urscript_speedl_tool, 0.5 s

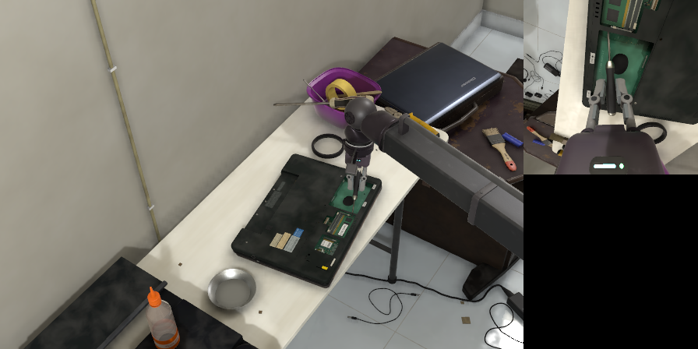R 138 1241 1174, -5 97 -22, -97 0 22, 14. Camera 1292, -5 71 70, 100 7 0

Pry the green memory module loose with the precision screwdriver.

speedl(in_tool([-0.001, 0.001, 0.008, 0.00, 0.00, 0.00]), a=5)
rq_move(255)
